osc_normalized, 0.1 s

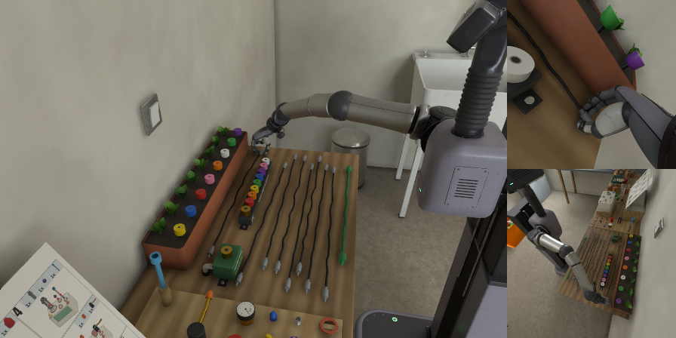R 646 -385 13, 0 -2 -100, 100 0 0, 18, tips 13 23 104, 20 55 106, 5 51 106, -9 34 56. Base. Camera 331 888 808, 22 -80 -56, -97 -23 -5

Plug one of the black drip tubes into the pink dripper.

[0.000, 0.000, 0.000, 0.000, 0.000, 0.000, 0.80, 0.000, 0.007, 0.000, 0.000, -0.011, 0.000, 0.000, -0.012, 0.000, 0.000, 0.000, 0.000, 0.000, 0.000, 0.000]
